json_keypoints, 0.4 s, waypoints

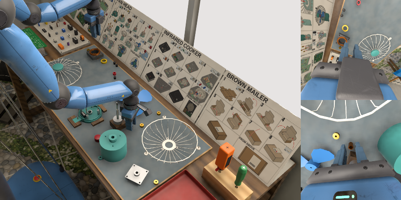R 483 -243 45, 0 0 -100, -87 -50 0, 30. L 621 255 214, 0 0 -100, -97 -25 1, 19. Base. Camera -72 -1022 1131, 46 55 -70, 78 -62 3
{"right": {"points": [483.4, -242.8, 164.8, 504.7, -231.0, 44.7, 461.7, -255.8, 44.9]}, "left": {"points": [622.1, 255.1, 334.2, 602.8, 250.0, 214.3, 640.2, 259.8, 214.1]}, "base": [0.0, 0.0, 0.000]}

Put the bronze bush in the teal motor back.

{"right": {"points": [483.6, -243.6, 156.0, 505.1, -230.9, 36.0, 461.8, -255.3, 36.0]}, "left": {"points": [622.0, 254.3, 334.3, 602.2, 249.6, 214.4, 639.7, 259.0, 214.1]}, "base": [0.0, -0.2, 0.000]}
